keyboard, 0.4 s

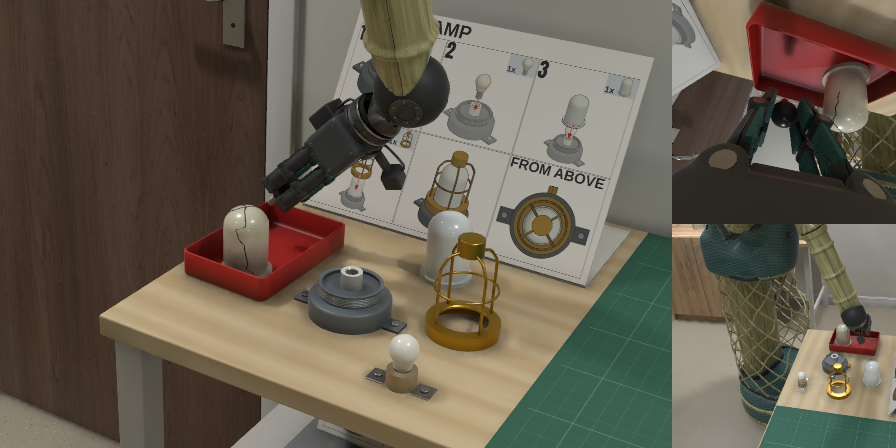R -30 580 1293, -58 71 39, -56 0 -83, 29. Camera 678, 2 44 90, 100 -5 0

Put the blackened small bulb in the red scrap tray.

> a2 f10 w4 i1 e1 j2 x3
